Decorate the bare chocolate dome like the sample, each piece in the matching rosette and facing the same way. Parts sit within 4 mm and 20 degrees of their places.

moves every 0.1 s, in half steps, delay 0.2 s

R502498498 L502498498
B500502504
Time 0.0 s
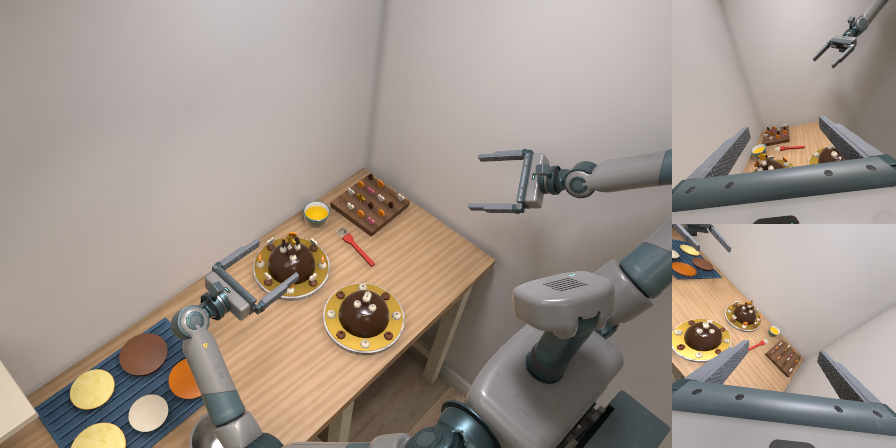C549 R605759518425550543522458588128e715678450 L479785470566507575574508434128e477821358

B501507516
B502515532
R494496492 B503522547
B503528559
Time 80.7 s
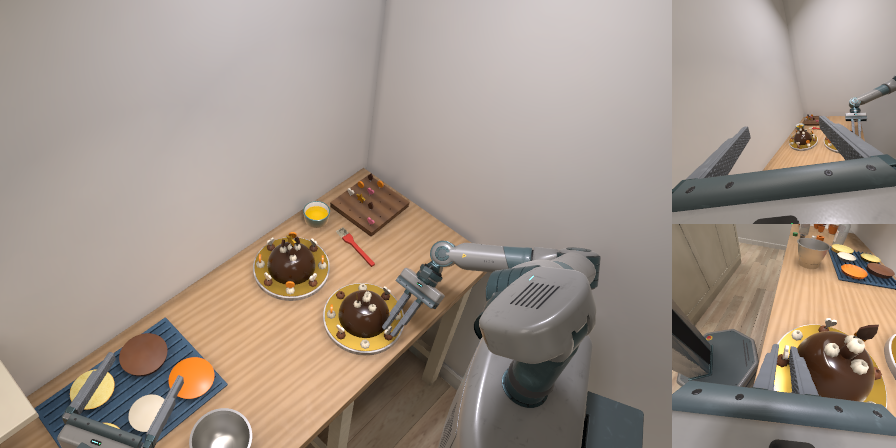C549 R556853461447566446428500570020e667782467 L426752377527507596596508473128e473787275

R520410535500508500500
R517400565500520500500
R510406592500530500500
R498424616500542500500
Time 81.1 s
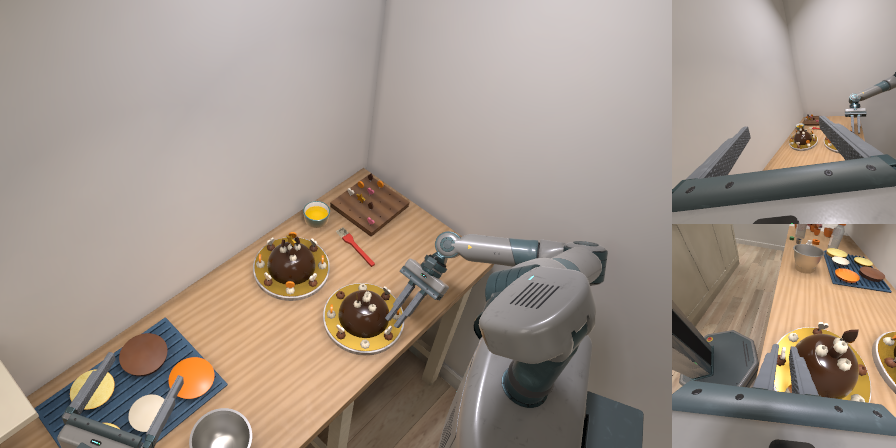C549 R558843465446566448430500572020e670778469 L426752377527507596596508473128e473787275

R488444633500548500500
R481464643500550498500
R477478647500552498500
R473488649502552498500
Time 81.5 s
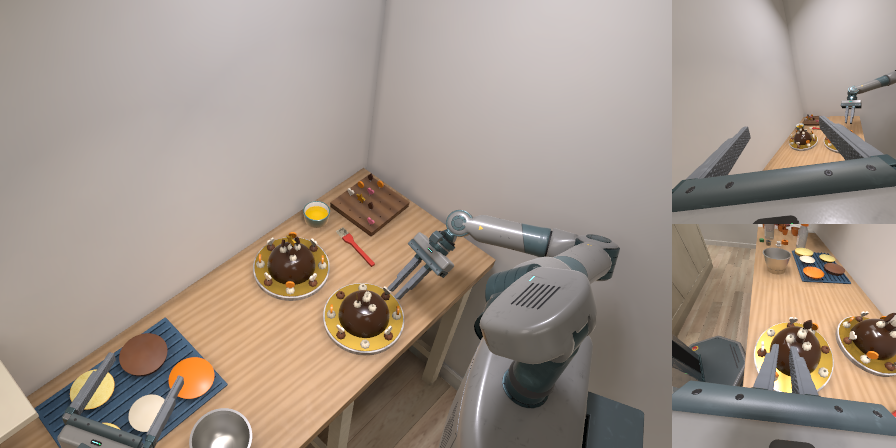C549 R558832482437566460447500585020e674772469 L426752377527507596596508473128e473787275

R471494650502554500500
R471500650502554500500
R471504650502554498500
R471508650502554498500
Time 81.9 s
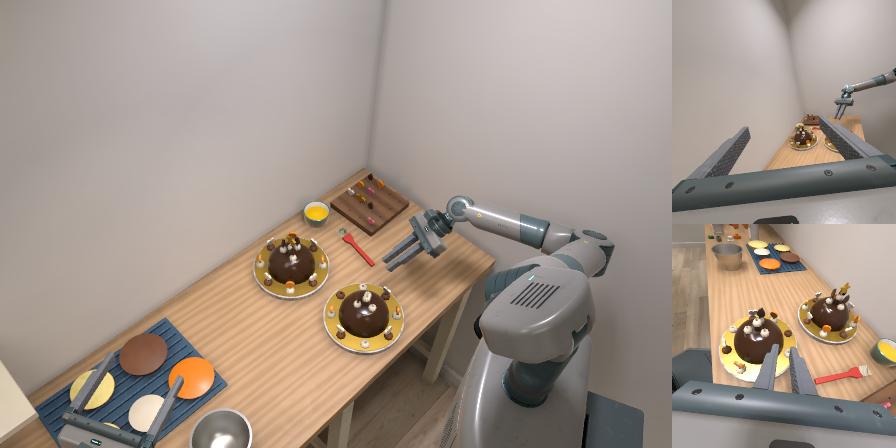C549 R554830502430567476468501595020e672772472 L426752377527507596596508473128e473787275

R469510650502554498500
R471514648502554498500
R471514648502554498500
R471516648502554498500
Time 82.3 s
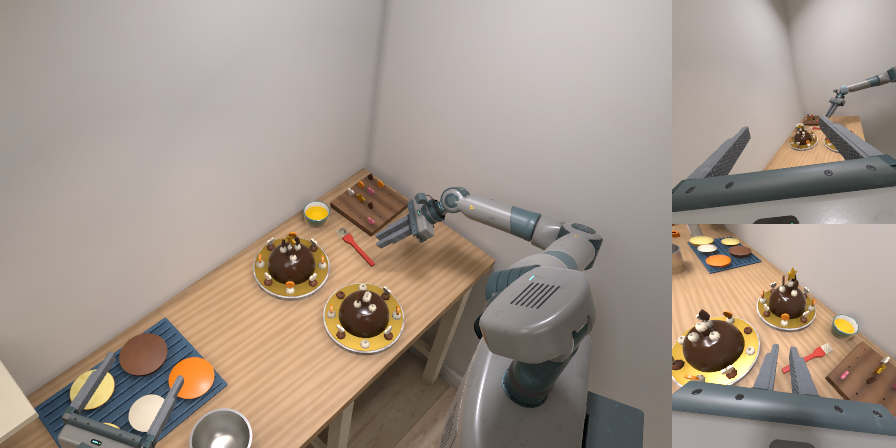C549 R548832529426568499500501600020e666772477 L426752377527507596596508473128e473787275

R471516648502554498500
R471518648502554498500
R471520648502554498500
R471522648500552498500
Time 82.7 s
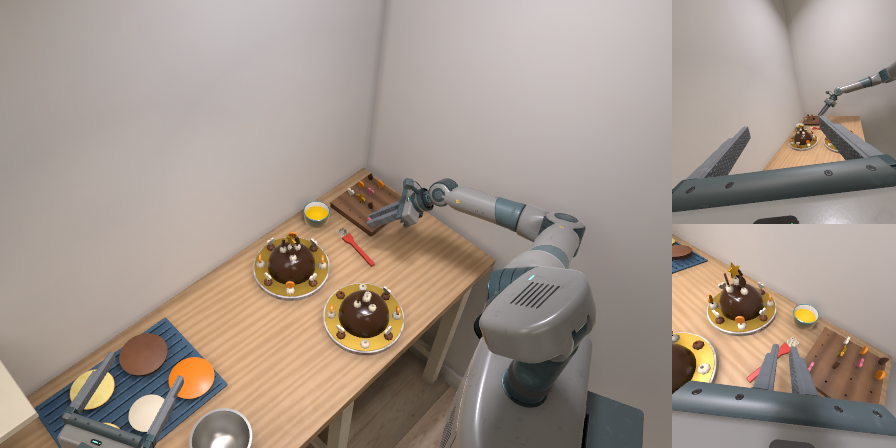C549 R544835551430568519527501596020e657771484 L426752377527507596596508473128e473787275

R471524646500552498500
R473524643500550498500
R472526635502546498500
R476526619502534498500
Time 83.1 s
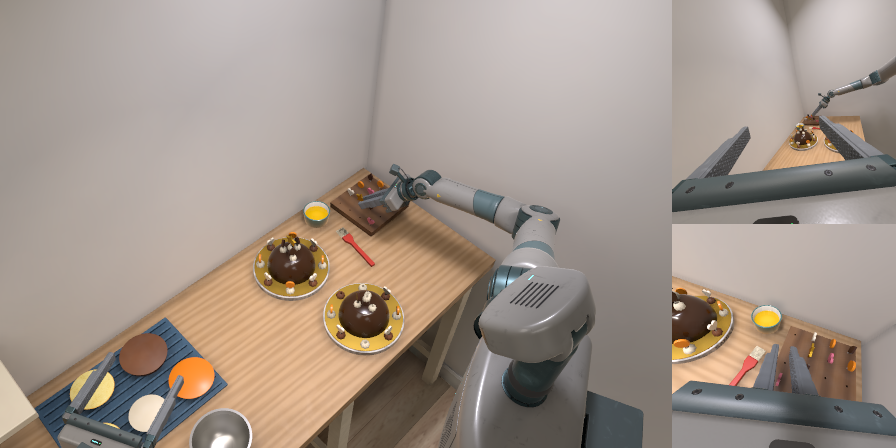C549 R539839574438569537552501585020e644772492 L426752377527507596596508473128e473787275

R477526597502524498500
R481524569
R486520543
R491514520
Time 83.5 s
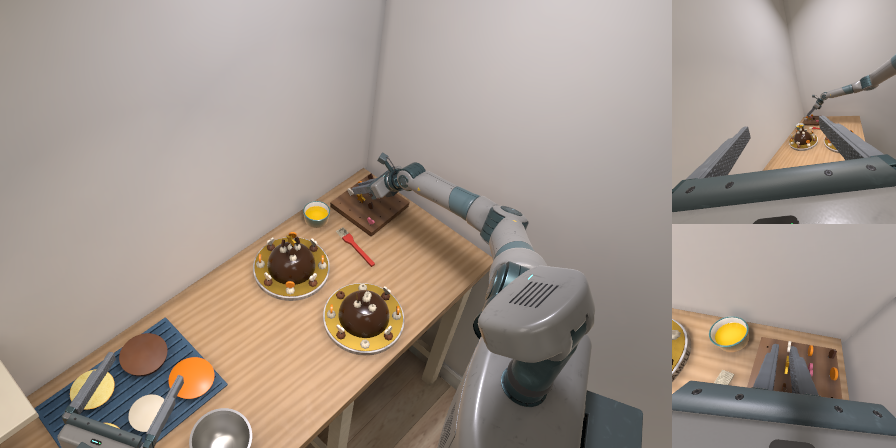C549 R535843593446569548567501574020e625778495 L426752377527507596596508473128e474787275

hold
hold
hold
R502496498
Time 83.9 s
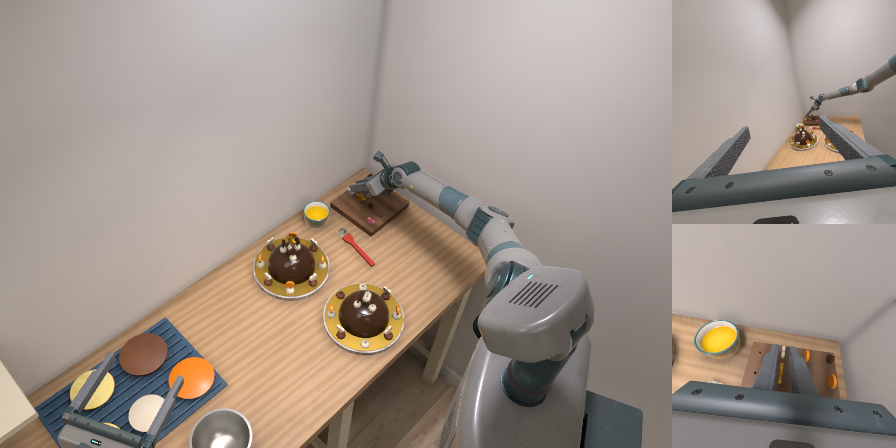C549 R534846597447569549568500573020e617779496 L426752377527507596596508473128e474787275

hold
R500498498
R494510504
R488526511
R483538515
R479542515500502500494
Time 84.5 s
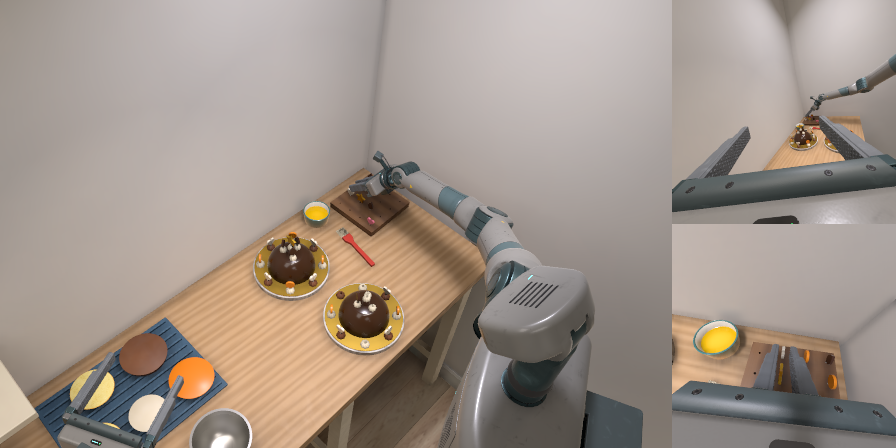C549 R533846598447569549568500573020e616780496 L426752377527507596596508473128e474787275

R482536511
R488524507
R494512502
hold
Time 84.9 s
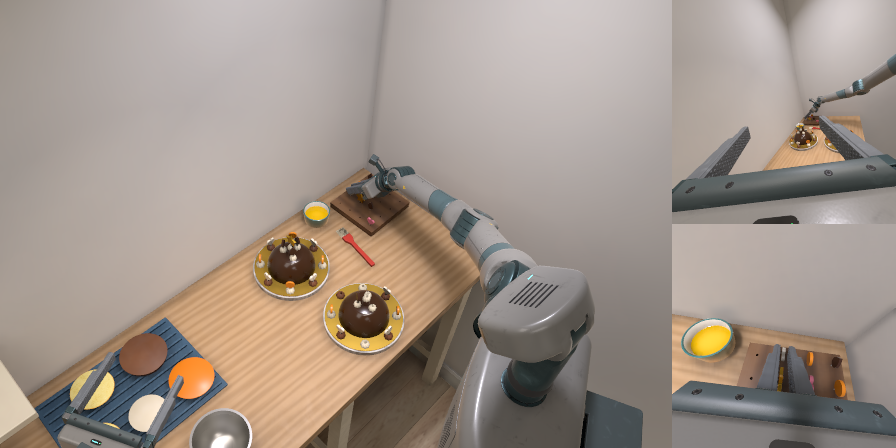C549 R530853601447570549568501573014e606782495 L426752377527507596596508473128e474787275

hold
R502496496500500500492
hold
hold
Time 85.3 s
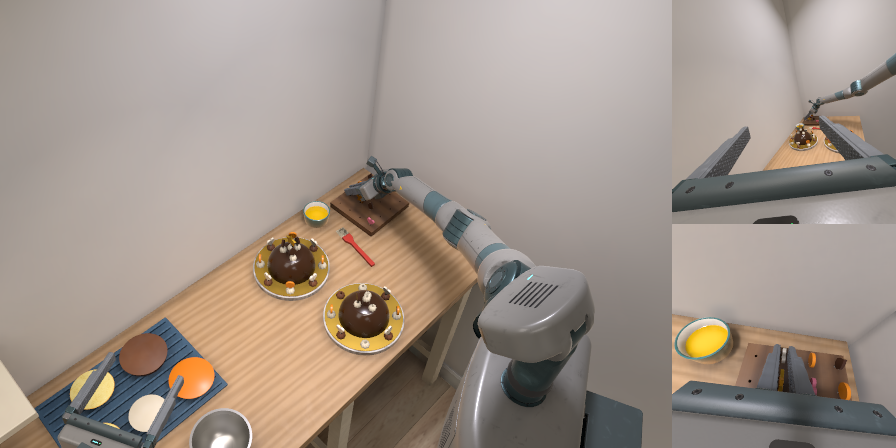C549 R530855601448570549569500573014e602782495 L426752377527507596596508473128e474787275

hold
hold
hold
R502482498
R502464498
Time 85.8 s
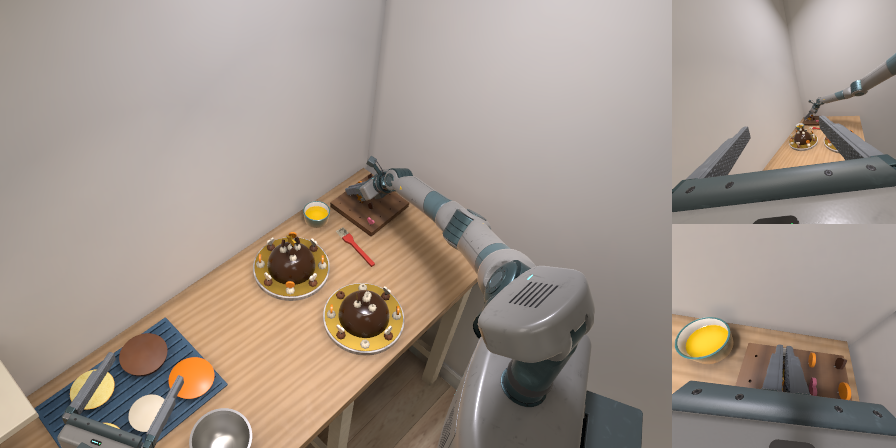C549 R530855601448570549569500573005e602782495 L426752377527507596596508473128e474787275

R502430496500496500500
R502400492500492500500e551468516
R501382474500480500500
R498380452500468500500
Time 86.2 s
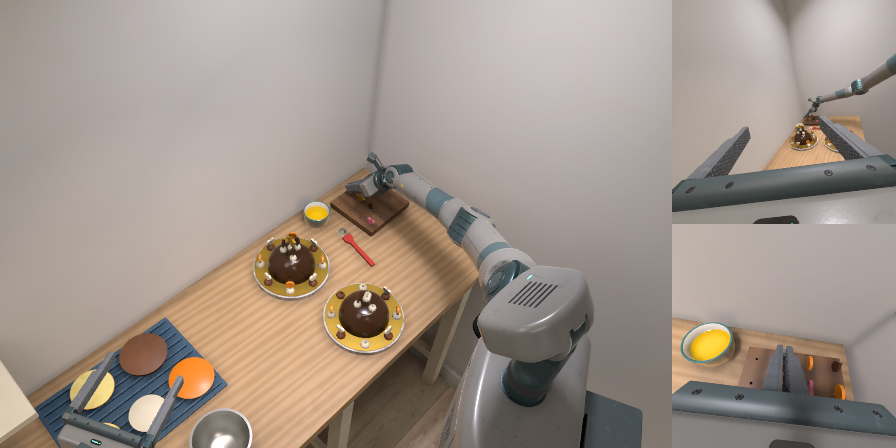C549 R529849602447570549568500573005e605781496 L426752377527507596596508473128e474787275

R494400424500456500500
R491424402500450500500
R490452384500448502500
R490472374500448502500e562496489
